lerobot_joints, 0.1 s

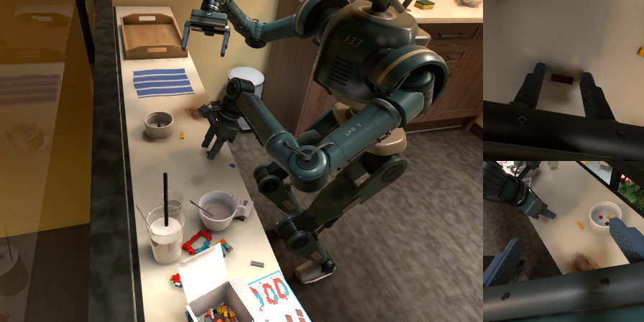R joints 31 52 -5 117 -82 81 -25, 444 -207 231, 34 75 -56, 91 -41 -1, 110. L joints 63 18 -78 102 -137 94 82, 473 23 23, 39 3 -92, 7 -100 0, 45. Torso joints 289. Camera 665 751 666, -29 -69 -67, -95 29 10
{"right_j1.pos": 31.1, "right_j2.pos": 52.1, "right_j3.pos": -5.1, "right_j4.pos": 117.1, "right_j5.pos": -82.2, "right_j6.pos": 80.6, "right_j7.pos": -25.1, "right_grip.pos": 100, "left_j1.pos": 63.4, "left_j2.pos": 18.3, "left_j3.pos": -78.4, "left_j4.pos": 102.2, "left_j5.pos": -137.1, "left_j6.pos": 94.4, "left_j7.pos": 81.6, "left_grip.pos": 41, "t1.pos": 289.5}

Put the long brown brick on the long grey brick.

{"right_j1.pos": 31.1, "right_j2.pos": 52.1, "right_j3.pos": -5.1, "right_j4.pos": 117.1, "right_j5.pos": -82.2, "right_j6.pos": 80.6, "right_j7.pos": -25.2, "right_grip.pos": 100, "left_j1.pos": 62.8, "left_j2.pos": 18.4, "left_j3.pos": -78.9, "left_j4.pos": 101.9, "left_j5.pos": -137.8, "left_j6.pos": 93.6, "left_j7.pos": 81.6, "left_grip.pos": 41, "t1.pos": 289.5}
